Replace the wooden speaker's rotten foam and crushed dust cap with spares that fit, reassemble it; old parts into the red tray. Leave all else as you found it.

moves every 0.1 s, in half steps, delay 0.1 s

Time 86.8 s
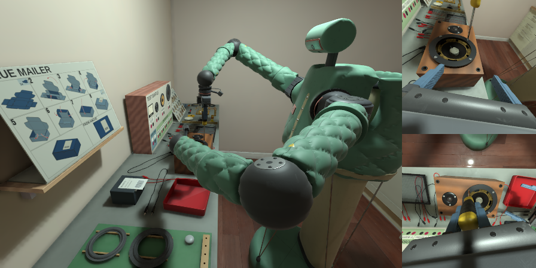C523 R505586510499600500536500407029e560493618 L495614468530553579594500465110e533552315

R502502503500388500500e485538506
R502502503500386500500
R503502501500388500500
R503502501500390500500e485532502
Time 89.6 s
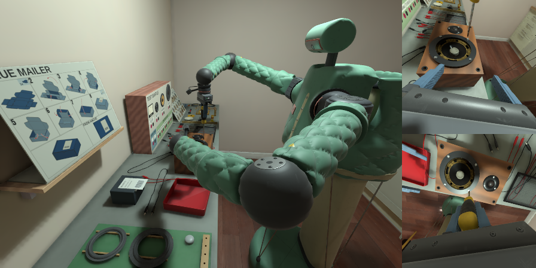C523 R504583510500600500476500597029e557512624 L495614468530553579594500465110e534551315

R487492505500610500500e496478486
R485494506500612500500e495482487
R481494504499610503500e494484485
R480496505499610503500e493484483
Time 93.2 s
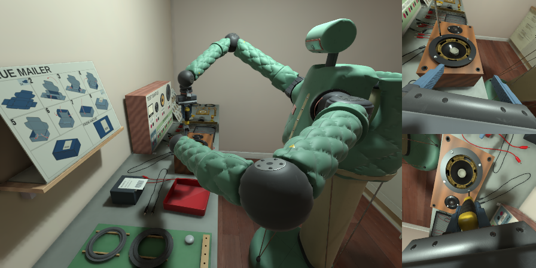C523 R480586514500600501422500438029e554487607 L495614468530553579594500465110e533552315

R504504502500388500500
R504504502500386500500
R504502502500388500500e483544510
R502502503500390500500
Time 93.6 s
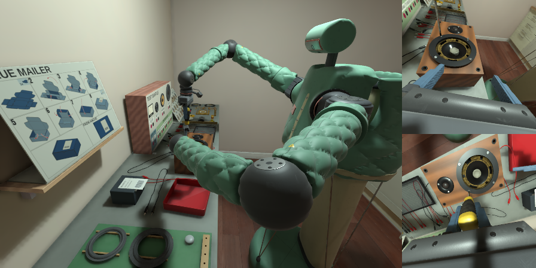C523 R480586514499600500495500400029e553495611 L495614468530553579594500465110e534552315

R502502503500390500500
R502502503500388500500e483544507
R502502503500390500500
R502502503500388500500e485534502
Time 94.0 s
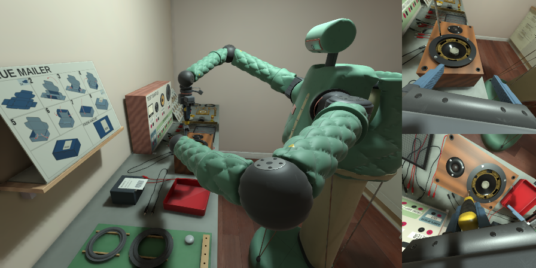C523 R480586514499600500562500422029e552500614 L495614468530553579594500465110e533551315

R502502503500390500500
R503502501501388502500
R503502501501388502500e486534499
R502502503500388500500
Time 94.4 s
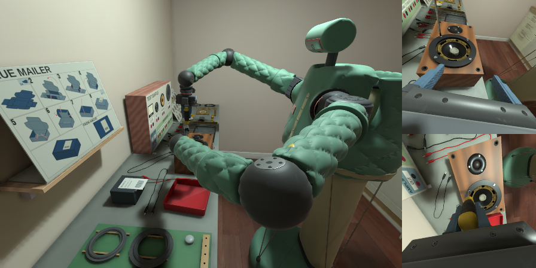C523 R480586514499600500600501504029e551508617 L495614468530553579594500465110e533551315

R502502503500390500500e487530498
R501502502500388500500
R501502502500390500500
R501502502500390500500e486530496
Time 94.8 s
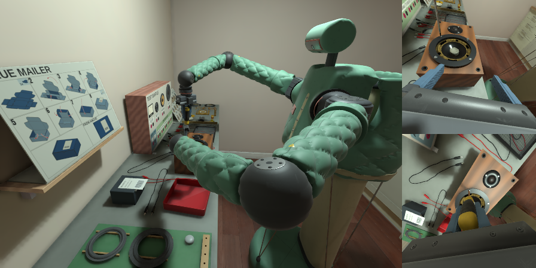C523 R479586514500600499564500577029e550513618 L495614468530553579594500465110e533552315

R503502501500388500500
R503502501501388502500e486528496
R503502501500388500500
R504500502500400500500e489526497
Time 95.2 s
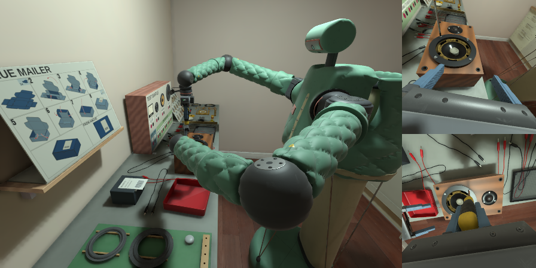C523 R479586514501600500486500599029e549517619 L495614468530553579594500465110e533551315

R504494502498434501500
R504486502498482501500
R503486501500542500500e494492490
R503490501500588500500e496482489
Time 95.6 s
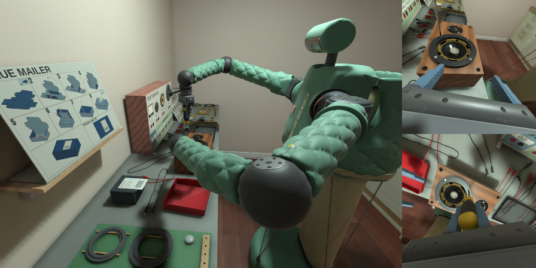C523 R479585514500600500455501589029e550517619 L495614468530553579594500465110e534552315

R503494501500606500500e493488488
R502496503500610500500
R502498503500612500500e497486490
R502498503500610500500
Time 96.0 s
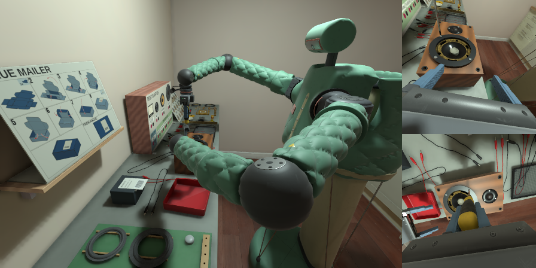C523 R479585514500600500533500594029e550513618 L495614467530553579594500465110e534551315

R503496501501610502500
R504496502501610502500e495482487
R504496502498608501500
R503496501498612501500e496480486
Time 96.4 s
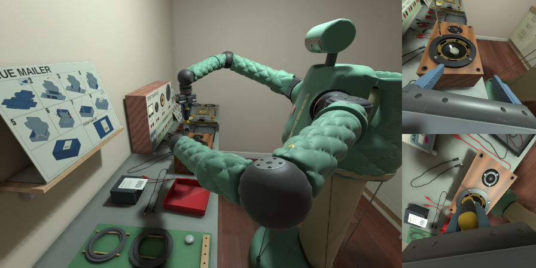C523 R479584514500600500592500539029e551507617 L495614468530553579594500465110e534551315

R504498502500610500500
R503494501501610502500e494478482
R504498502500612500500
R502496503500610500500e494478482
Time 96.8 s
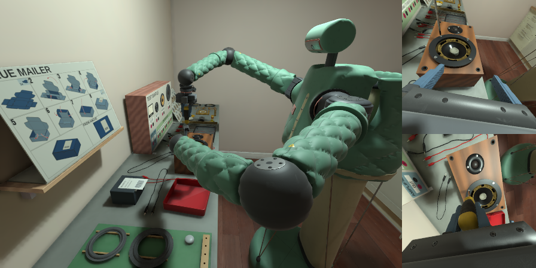C523 R480585514499600500594501467029e552503615 L495614468530553579594500465110e534552315

R501498502500608500500
R503496501501610502500e494474478
R505498501501610502500
R504494502500610500500e496474477
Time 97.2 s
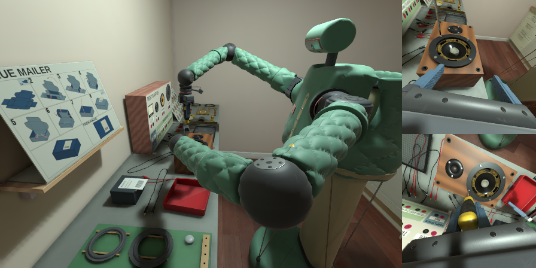C523 R480585514499600501529501404029e553494612 L495614468530553579594500465110e534551315

R504496502498612501500
R501496502501610502500e495472473
R503498501500612500500
R503496501500614500500e494468466
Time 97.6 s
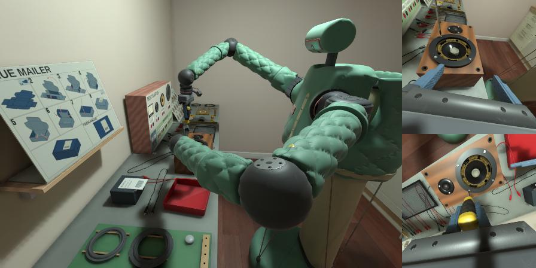C523 R480585514499600501458500409029e554489609 L495614468530553579594500465110e534552315

R501498502500606500500
R503504501500568500500
R504512502500524500500
R502510503500504500500
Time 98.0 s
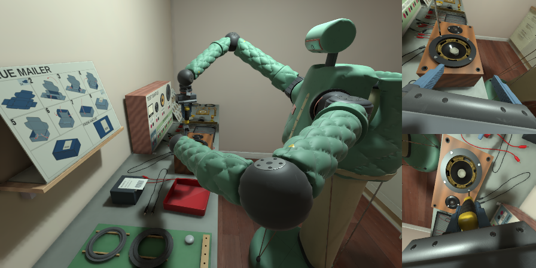C523 R480585514500600501408500460029e555481604 L495614467530553579594500465110e534552315

R502502503500492500500
R504502502500454500500
R504502502500412500500e482540513
R504502502500392500500
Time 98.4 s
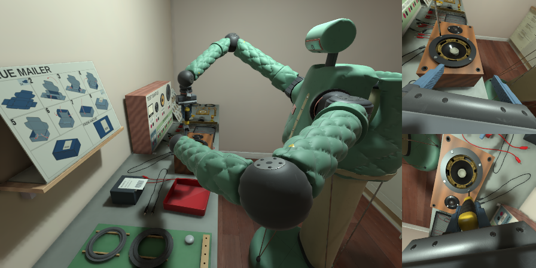C523 R480586514500600501414500449029e555484605 L495614468530553579594500465110e533552315

R504502502500386500500
R502502503500388500500e481552516
R502502503499388498500
R502502503500388500500e483544510
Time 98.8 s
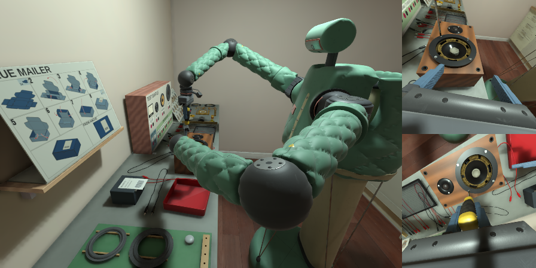C523 R480586514500600500490500401029e553494611 L495614468530553579594500465110e533551315

R504502502500388500500
R504502502500386500500e483544507
R502502503500386500500
R502502503500386500500e484542505
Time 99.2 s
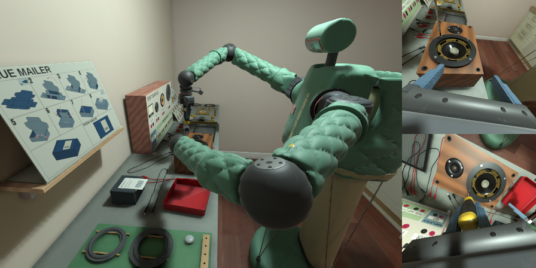C523 R480586514499600500559501419029e552499613 L495614468530553579594500465110e533551315

R502502503500386500500
R502502503500386500500e486538504
R502502503500388500500
R502502503500386500500e487534501
